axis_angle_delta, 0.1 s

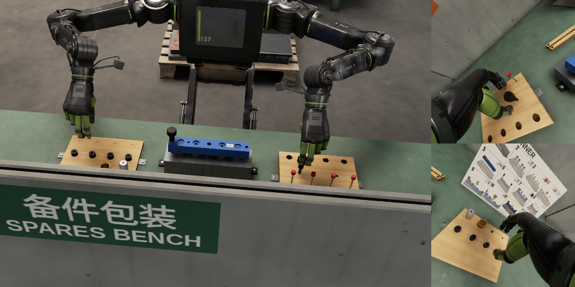R 505 -349 928, 0 0 -100, 100 1 0, 50, tips 15 14 124, 24 79 125, 6 80 125, -10 40 66, -21 39 59. L 522 281 913, 1 0 -100, -100 -1 -1, 49, tips 15 -15 124, 23 -78 125, 6 -79 125, -10 -40 66, -21 -39 59. Base. Camera 1545 74 1869, -73 -3 -68, -8 100 4

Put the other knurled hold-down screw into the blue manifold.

right position: 0.0 0.0 0.0; gripper: 5.1; thumb: 0.0 0.0 0.0; index: 0.0 0.0 0.0; middle: 0.0 0.0 0.0; ring: 0.0 0.0 0.0; little: 0.1 0.0 -0.1
left position: 0.0 -0.1 -0.2; rotation: 0.66 -0.04 0.75 0.2; gripper: 4.7; thumb: 0.0 -0.3 0.0; index: 0.0 0.3 0.0; middle: 0.0 0.2 0.0; ring: 0.0 0.0 0.0; little: 0.0 0.0 0.0
base: 0.0 0.0 0.0
